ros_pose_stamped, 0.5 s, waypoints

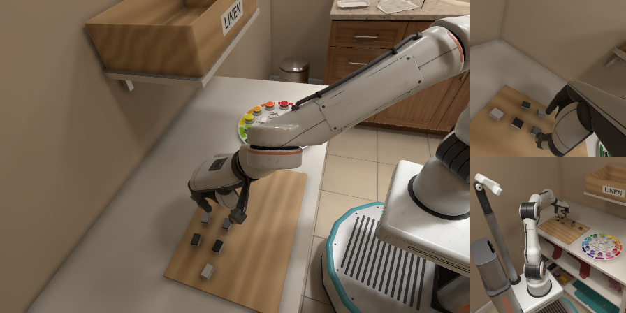R 545 427 887, 0 1 -100, 100 7 0, 31, tips 21 30 177, 21 103 178, 9 62 105, -14 57 94, -31 55 84. Camera 282 663 1438, 43 -54 -72, -85 -52 -11
pose: {position: {x: 0.5448, y: 0.4269, z: 0.8869}, orientation: {x: -0.682, y: -0.731, z: -0.003, w: 0.001}}
gripper: {position: 0.0305}
thumb: {thumb_x: 0.0215, thumb_y: 0.0305, thumb_z: 0.1766}
index: {index_x: 0.0214, index_y: 0.1028, index_z: 0.1781}
middle: {middle_x: 0.0089, middle_y: 0.0618, middle_z: 0.1054}
ring: {ring_x: -0.0139, ring_y: 0.0571, ring_z: 0.0939}
little: {little_x: -0.0306, little_y: 0.0551, little_z: 0.0842}

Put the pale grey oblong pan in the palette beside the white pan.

pose: {position: {x: 0.5163, y: 0.5414, z: 0.8661}, orientation: {x: -0.690, y: -0.723, z: -0.004, w: 0.003}}
gripper: {position: 0.0303}
thumb: {thumb_x: 0.0215, thumb_y: 0.0304, thumb_z: 0.1767}
index: {index_x: 0.0211, index_y: 0.1016, index_z: 0.1780}
middle: {middle_x: 0.0089, middle_y: 0.0616, middle_z: 0.1049}
ring: {ring_x: -0.0139, ring_y: 0.0572, ring_z: 0.0940}
little: {little_x: -0.0303, little_y: 0.0550, little_z: 0.0842}
